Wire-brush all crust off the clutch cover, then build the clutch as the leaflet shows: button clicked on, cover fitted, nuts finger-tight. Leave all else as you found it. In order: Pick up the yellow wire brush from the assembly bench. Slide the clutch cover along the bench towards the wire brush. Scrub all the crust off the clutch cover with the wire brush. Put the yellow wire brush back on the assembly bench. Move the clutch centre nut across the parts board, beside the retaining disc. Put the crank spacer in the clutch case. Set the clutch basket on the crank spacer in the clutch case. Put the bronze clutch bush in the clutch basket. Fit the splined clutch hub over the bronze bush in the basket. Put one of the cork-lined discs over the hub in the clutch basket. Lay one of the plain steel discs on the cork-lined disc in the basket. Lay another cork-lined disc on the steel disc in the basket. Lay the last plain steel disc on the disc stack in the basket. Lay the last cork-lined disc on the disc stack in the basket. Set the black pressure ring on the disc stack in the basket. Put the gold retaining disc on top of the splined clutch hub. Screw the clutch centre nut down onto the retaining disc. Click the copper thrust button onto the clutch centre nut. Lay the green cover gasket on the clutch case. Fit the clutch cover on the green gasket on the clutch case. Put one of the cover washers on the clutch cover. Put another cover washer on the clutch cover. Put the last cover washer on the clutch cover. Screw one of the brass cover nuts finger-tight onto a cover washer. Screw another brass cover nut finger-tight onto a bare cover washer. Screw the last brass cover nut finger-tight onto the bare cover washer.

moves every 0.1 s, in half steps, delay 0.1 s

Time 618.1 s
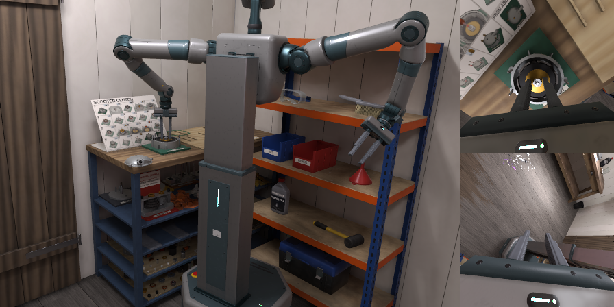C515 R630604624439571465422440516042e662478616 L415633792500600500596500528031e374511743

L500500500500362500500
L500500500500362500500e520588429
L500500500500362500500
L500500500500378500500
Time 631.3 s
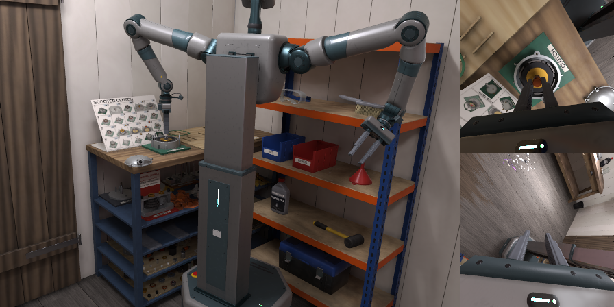C515 R630604624439571465422440516042e662479616 L415626792501600500523500403023e381483773

L500524500
L500524500
L500520500
L500514500
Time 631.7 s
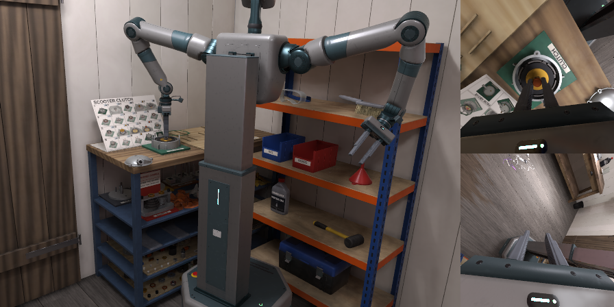C515 R630604624439571465422440516042e662479616 L415630792501600500523500403023e381487775

L500510500
hold
hold
hold
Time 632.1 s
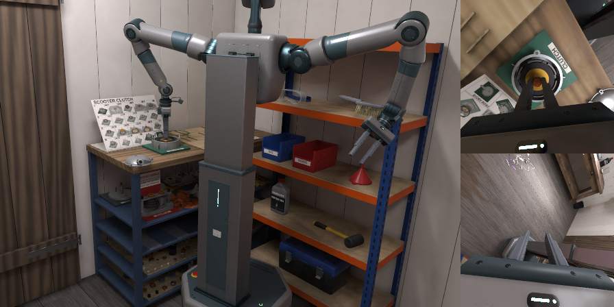C515 R630604624439571465422440516042e662479616 L415631792500600500523500403023e381488775

L502506500500500500500
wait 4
L502504500
L502502500
L502498500
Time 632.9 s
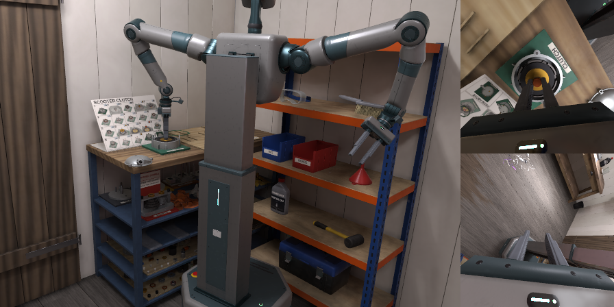C515 R630604624439571465422440516042e662479616 L415631792500600500523500403023e381488775

hold
L502496500
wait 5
L502498500
hold
hold
L502498500500500500515
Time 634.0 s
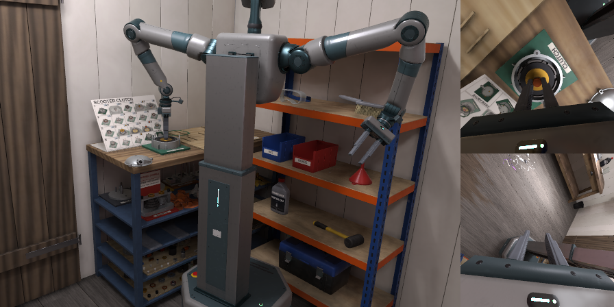C515 R630604624439571465422440516042e662478616 L415631792500600500523500403023e381488775

L502498500500500500509
hold
hold
L498496500
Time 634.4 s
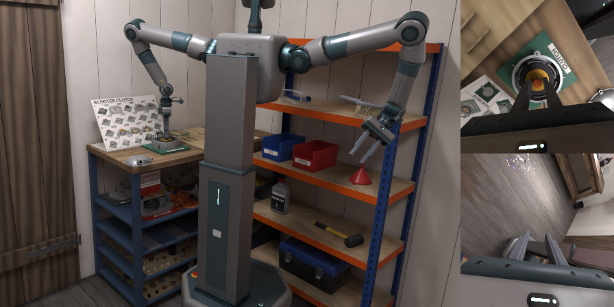C515 R630604624439571465422440516042e662479616 L415631792500600500523500403032e381488775

L498488500
L500476500
L500464500
L500460498
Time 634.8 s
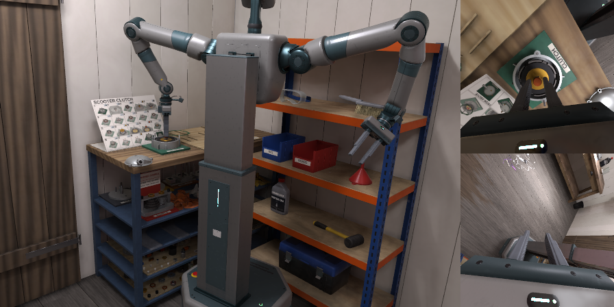C515 R630604624439571465422440516042e662479616 L415628793500600500523500403032e381486775

L500464498
L504474506502500500540
L509486520500500498540
L521490545500500498540
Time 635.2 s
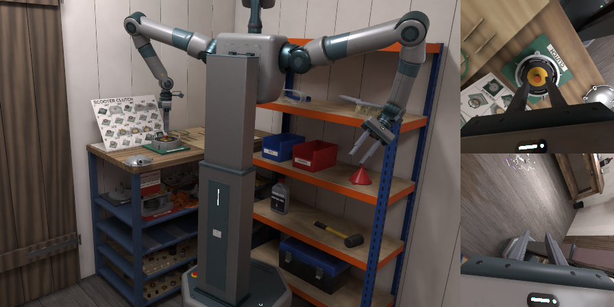C515 R630604624439571465422440516042e662479616 L416622793500600500523500403059e382480772

L534488573500500500529
L549484596
L554482610
L554484618500506500500
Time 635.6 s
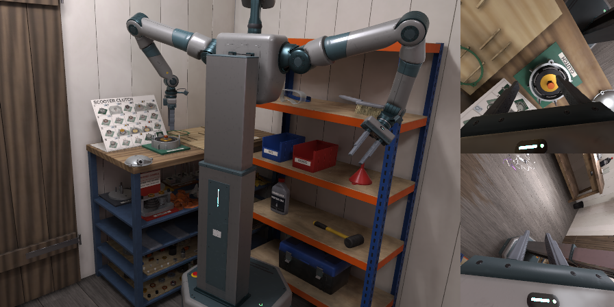C515 R630604624439571465422440516042e662479616 L422620807500600500523500403101e383481779

L548490620500514500500
L532502621502532500500e512552554
L512516622502550500500e512558552
L496528626502566498500
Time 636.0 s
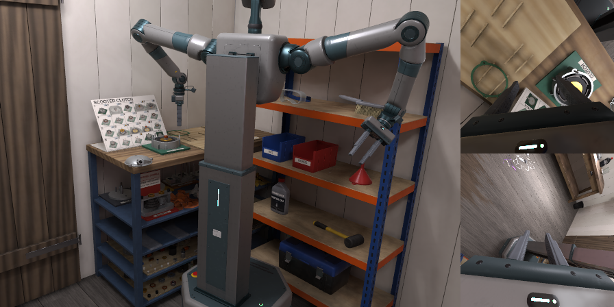C515 R630604624439571465422440516042e662479616 L430619829500600499510499401101e386488789

L486536626500576500500
L480542625502580500500
L476544623502582500500
L472546617502576500500
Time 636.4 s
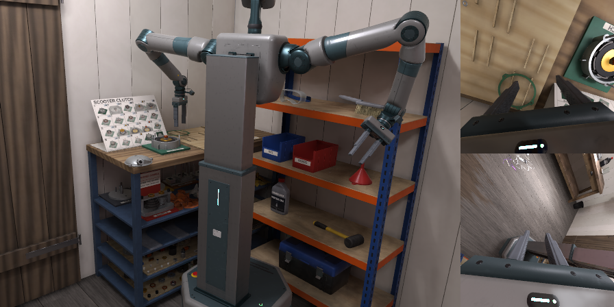C515 R630604625439571465422440516042e661479616 L427626852501600499464499407101e389500800

L468546611502568500500
L469540591502552500500
L474530565502534502500
L483518537
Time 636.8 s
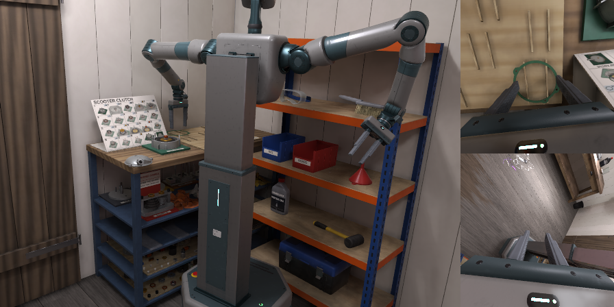C515 R630604625439571465422440517042e662479616 L422634871501600498431500428101e395513810

L489506516504506502500
L496500504
hold
hold
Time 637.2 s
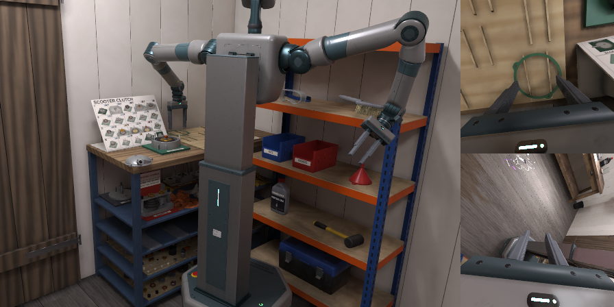C515 R630604625439571465422440516042e661478616 L421635875501600500427500431101e397516812

hold
L500506498
L500516496
L500528496
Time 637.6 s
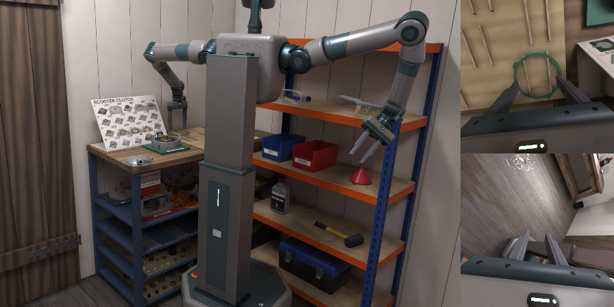C515 R630604625439571465422440517042e661478616 L421636875500600500427500431101e397516812

L498536496
L500536498
L500532498
L500520498
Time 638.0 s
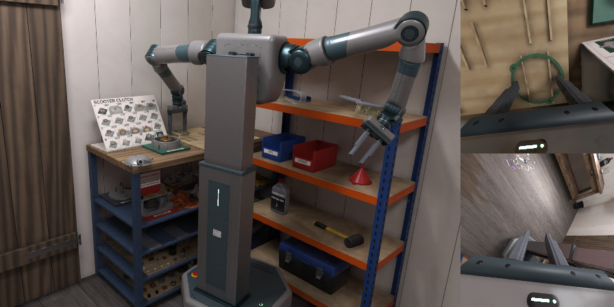C515 R630604625439571465422440516042e661478616 L421643874500600500428500431101e398520813

L498510496
hold
L500500498500500500519
hold
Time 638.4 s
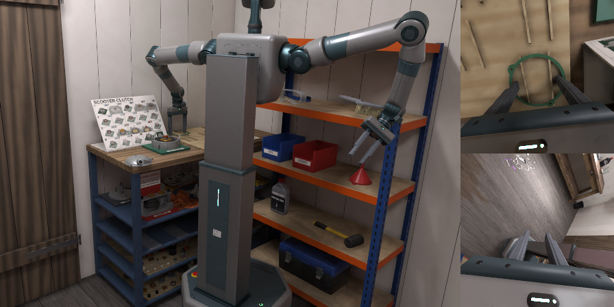C515 R630604625439571465422440516042e661478616 L421645874500600500428500431106e399521814

hold
hold
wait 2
L500490498
L500480496
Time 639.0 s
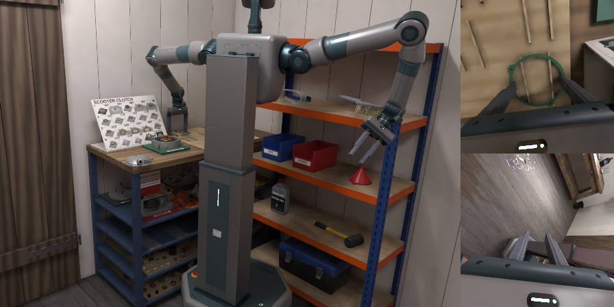C515 R630604625439571465422440516042e661478616 L421645874500600500428500431116e399521814

L505460484
L509444468
L516432440
L525428417
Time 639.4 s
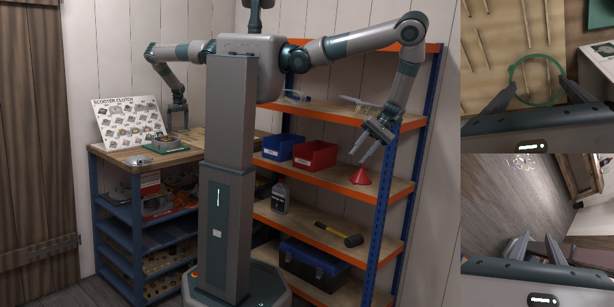C515 R630604625439571464422440516042e661478616 L422638871500600500428500431116e397517812

L527434395
L528440383e466428443
L524448375
L520452373
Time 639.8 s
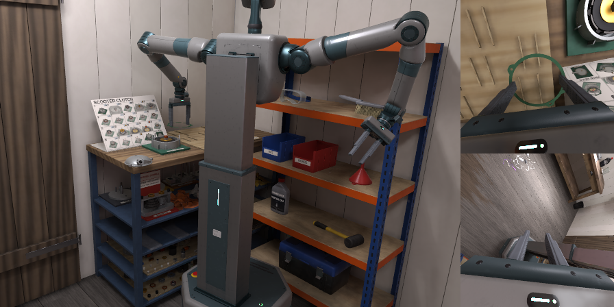C515 R630604624439571464422440516042e661478616 L427626852500600501427500431116e391503803

L514458370
L508466368
L494480372
L474496373
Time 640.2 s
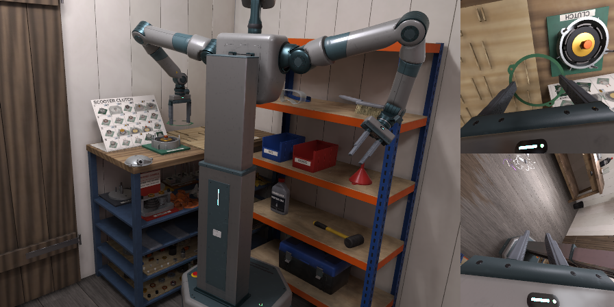C515 R630604624439571464422440516042e662479616 L430619829500600501428500431116e387491792

L456512377e490460452
L448520380498502500500e490470454
L446524384e488480454
L447524392e487486456
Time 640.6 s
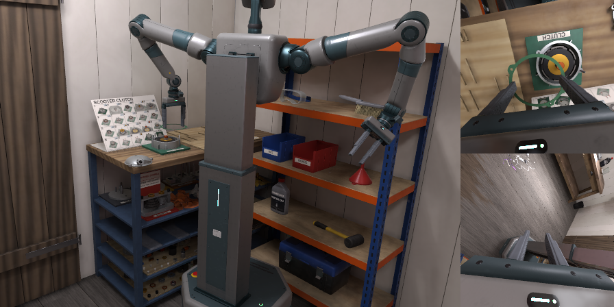C515 R630604624439571465422440516042e662479616 L423621807500600500427500432116e385482783

L459518417
L472512443
L485506469
hold
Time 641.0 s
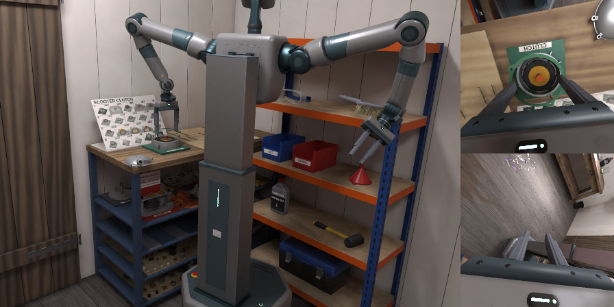C515 R630604624439571465422440516042e661479616 L416624793500600500427500432116e383481776

L498500498
hold
hold
L498504500
